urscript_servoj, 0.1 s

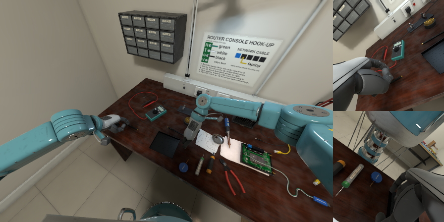R joints 83 24 -100 74 119 -75 -102, 436 -94 820, 0 0 -100, -80 60 0, 33, tips 16 13 113, 16 78 111, 6 44 75. L joints 30 60 -34 138 37 -80 48, 417 240 903, 0 0 -100, -99 17 0, 0, tips 33 -78 95, 29 -110 121, 5 -40 64. Torso joints 288. Base. Head 3 47. Camera 156 5 1343, 68 4 -73, 6 -100 0
servoj([1.4530, 0.4181, -1.7376, 1.2919, 2.0809, -1.3164, -1.7744]) # right
rq_move(167) # right
set_thumb([0.016, 0.013, 0.113]) # right
set_index([0.016, 0.078, 0.111]) # right
set_middle([0.006, 0.044, 0.075]) # right
servoj([0.5193, 1.0407, -0.5918, 2.4026, 0.6436, -1.3891, 0.8360]) # left
rq_move(255) # left
set_thumb([0.033, -0.078, 0.095]) # left
set_index([0.029, -0.110, 0.121]) # left
set_middle([0.005, -0.040, 0.064]) # left
set_torso([0.288])
set_base([0.000, 0.000, 0.0000])
set_head([0.0602, 0.8147])

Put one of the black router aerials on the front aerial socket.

rq_move(198) # right
set_thumb([0.017, 0.023, 0.106]) # right
set_index([0.017, 0.069, 0.108]) # right
set_middle([0.006, 0.043, 0.075]) # right
set_thumb([0.033, -0.078, 0.094]) # left
set_base([0.000, 0.000, -0.0002])
set_head([0.0577, 0.8148])
